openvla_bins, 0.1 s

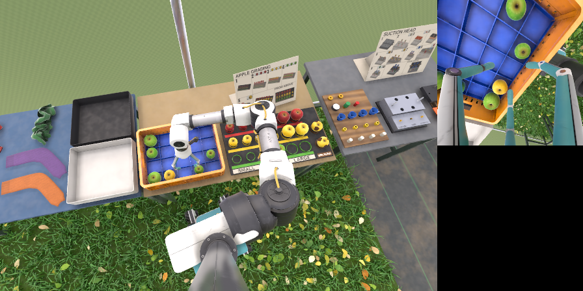R -174 93 1147, -3 44 90, 21 88 -43, 83, tips 0 -48 199, 42 24 199, -41 24 199. Base. Camera 1252, 0 -36 -93

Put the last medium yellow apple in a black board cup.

111 134 126 129 129 129 122 128 128 128 128 128 128 128 128 128 128 128 128
